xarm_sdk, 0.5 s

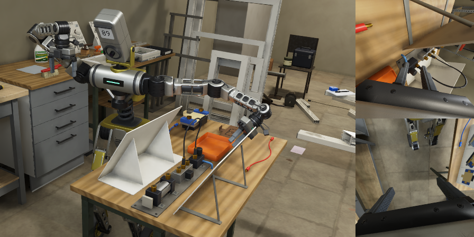R 297 -168 371, 0 0 -100, 0 100 0, 110. L 183 664 143, 55 -52 -66, 56 -36 75, 32. Base. Camera 1771 897 865, -89 -28 -37, -33 94 7
right.set_servo_cartesian([297.4, -167.7, 370.7, 180.0, 0.0, 180.0])
right.set_gripper_position(850)
left.set_servo_cartesian([182.9, 664.4, 142.7, 131.4, 5.2, 51.0])
left.set_gripper_position(244)
base.move(0.0, 0.0, 0.0)

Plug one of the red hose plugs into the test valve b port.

right.set_servo_cartesian([297.3, -167.8, 370.5, 180.0, 0.0, 180.0])
left.set_servo_cartesian([158.7, 720.2, 117.7, 142.5, -31.1, 33.7])
base.move(-0.1, 0.0, 0.0)
